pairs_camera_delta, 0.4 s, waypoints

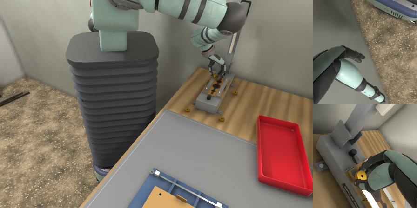R 288 -148 1015, -4 77 64, 98 16 -13, 16, tips 14 26 104, 20 55 105, 4 54 105. L -349 -144 1510, -75 38 55, -66 -49 -57, 81, tips 13 10 103, 18 -89 104, 3 -89 105. Base. Camera 1366, 3 -77 -64

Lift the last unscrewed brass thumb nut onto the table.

R: position x=+2 y=+0 z=-1 rotation rx=+1.7 ry=-35.2 rz=-29.3 grip=-14 thumb thumb_x=+0 thumb_y=+21 thumb_z=-9 index index_x=-2 index_y=-10 index_z=-3 middle middle_x=+0 middle_y=-10 middle_z=-4 | L: position x=+0 y=+0 z=-1 rotation rx=+0.1 ry=+0.0 rz=+0.0 | base forward=+0 left=+0 turn_left=+0.0
